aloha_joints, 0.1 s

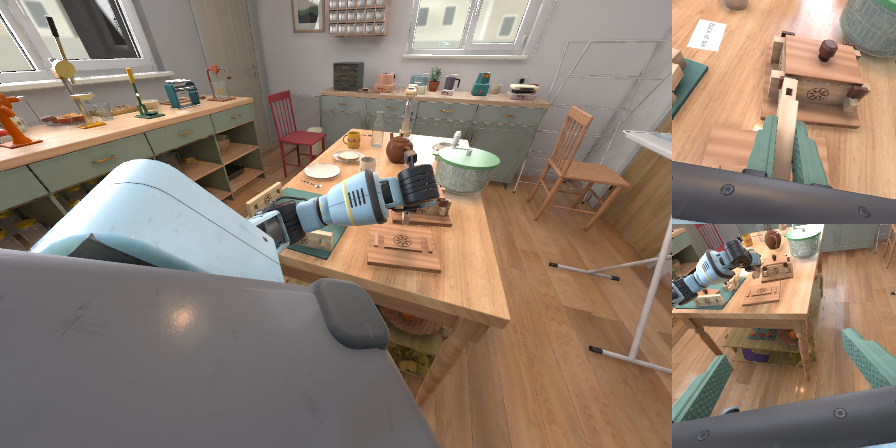R joints 75 65 -1 139 -69 66 1, 378 -185 355, 38 84 -40, 92 -40 3, 110. L joints 66 58 -22 107 -165 97 68, 571 550 143, 47 64 -61, 81 -58 0, 15. Torso joints 324. Base. Head 69 37. Camera 171 81 489, 28 75 -60, 94 -35 0
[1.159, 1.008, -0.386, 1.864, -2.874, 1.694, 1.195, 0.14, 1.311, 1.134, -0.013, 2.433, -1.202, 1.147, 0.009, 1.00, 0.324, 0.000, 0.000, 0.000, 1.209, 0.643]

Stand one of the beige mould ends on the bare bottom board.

[1.371, 0.971, -0.680, 1.799, -2.860, 1.758, 1.361, 0.00, 1.306, 1.134, -0.010, 2.434, -1.202, 1.146, 0.007, 1.00, 0.325, 0.000, 0.000, 0.000, 1.208, 0.643]
